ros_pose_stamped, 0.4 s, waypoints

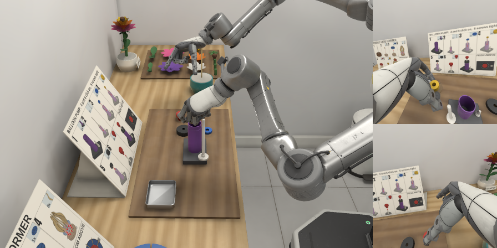R 788 -257 214, 17 64 -75, 96 -26 0, 74, tips 9 -10 133, 17 112 134, 7 47 80, -11 43 71. L 693 97 220, 21 -30 -93, -81 -59 0, 18, tips 16 -26 122, 18 -73 123, 7 -49 68, -11 -46 60. Base. Camera 569 1084 906, 12 -81 -58, -99 -14 -2
right_pose: {position: {x: 0.7884, y: -0.2567, z: 0.2136}, orientation: {x: -0.743, y: -0.567, z: -0.282, w: 0.218}}
right_gripper: {position: 0.0737}
right_thumb: {thumb_x: 0.0087, thumb_y: -0.0104, thumb_z: 0.1329}
right_index: {index_x: 0.0166, index_y: 0.1123, index_z: 0.1343}
right_middle: {middle_x: 0.0065, middle_y: 0.0468, middle_z: 0.0803}
right_ring: {ring_x: -0.0106, ring_y: 0.0431, ring_z: 0.0713}
left_pose: {position: {x: 0.6932, y: 0.0966, z: 0.2201}, orientation: {x: 0.875, y: -0.447, z: 0.166, w: 0.087}}
left_gripper: {position: 0.0183}
left_thumb: {thumb_x: 0.0157, thumb_y: -0.0263, thumb_z: 0.1221}
left_index: {index_x: 0.0177, index_y: -0.0731, index_z: 0.1233}
left_middle: {middle_x: 0.0072, middle_y: -0.0485, middle_z: 0.0677}
left_ring: {ring_x: -0.0107, ring_y: -0.0463, ring_z: 0.0599}
base: {forward: 0.0000, left: 0.0000, turn_left: 0.000}

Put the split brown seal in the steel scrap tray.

right_pose: {position: {x: 0.7885, y: -0.2566, z: 0.2135}, orientation: {x: -0.743, y: -0.567, z: -0.282, w: 0.218}}
right_gripper: {position: 0.0735}
right_thumb: {thumb_x: 0.0085, thumb_y: -0.0104, thumb_z: 0.1329}
right_index: {index_x: 0.0165, index_y: 0.1123, index_z: 0.1344}
right_middle: {middle_x: 0.0065, middle_y: 0.0468, middle_z: 0.0802}
right_ring: {ring_x: -0.0106, ring_y: 0.0431, ring_z: 0.0712}
left_pose: {position: {x: 0.7511, y: 0.1890, z: 0.1278}, orientation: {x: 0.944, y: -0.277, z: 0.170, w: 0.048}}
left_gripper: {position: 0.0035}
left_thumb: {thumb_x: 0.0166, thumb_y: -0.0377, thumb_z: 0.1188}
left_index: {index_x: 0.0195, index_y: -0.0614, index_z: 0.1193}
left_ring: {ring_x: -0.0107, ring_y: -0.0455, ring_z: 0.0606}
